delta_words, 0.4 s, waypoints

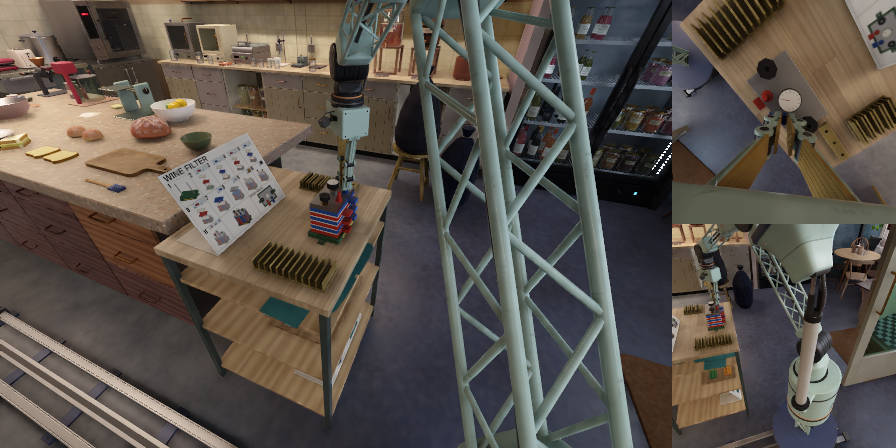R 31 445 820, 0 100 0, -38 0 92, 9. Base. Head -16 37. Camera 1465, 0 60 80, 100 0 0

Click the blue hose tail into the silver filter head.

R right 1 up 1 open 15 B500500500 E501500
